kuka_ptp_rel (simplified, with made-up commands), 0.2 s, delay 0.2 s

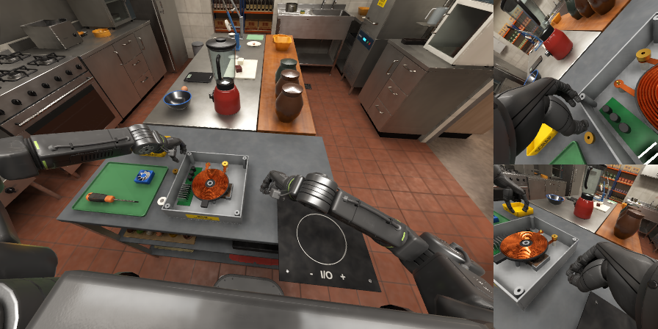R joints 33 40 -56 135 28 -74 74, 399 -22 152, -6 43 -90, 99 16 1, 0, tips 13 36 102, 20 42 105, 4 41 105, -8 35 51, -18 34 46. L joints 96 66 -121 103 56 -36 50, 543 325 116, 0 1 -100, -99 12 1, 34, tips 13 -17 104, 20 -63 105, 5 -63 105, -8 -34 55, -18 -32 50. Torso joints 818. Base. Head 6 52. Camera 128 9 622, 62 6 -78, 10 -99 0

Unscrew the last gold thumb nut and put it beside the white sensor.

R: PTP_REL {A1 -0.15, A2 0.04, A3 -0.07, A4 -0.08, A5 -0.17, A6 0.20, A7 -0.03}
L: PTP_REL {A1 -0.95, A2 -5.68, A3 0.57, A4 -1.74, A5 2.86, A6 1.96, A7 -4.04}
L: GRIP(36.3)
SET_torso({t1 1.2})
